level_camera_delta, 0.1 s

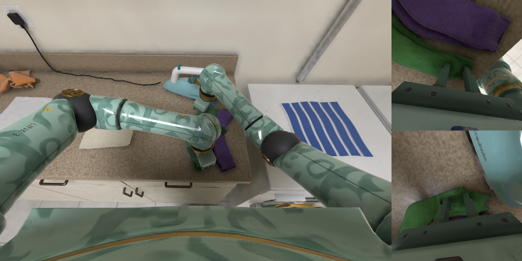R 30 540 425, -12 99 8, 56 0 83, 32. L 19 542 210, 0 100 1, 37 1 -93, 32. Base. Head 0 58. Camera 1459, 0 85 53, 100 0 0

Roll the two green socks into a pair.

R501500503500500500501 L501500498500500500500 B500500500
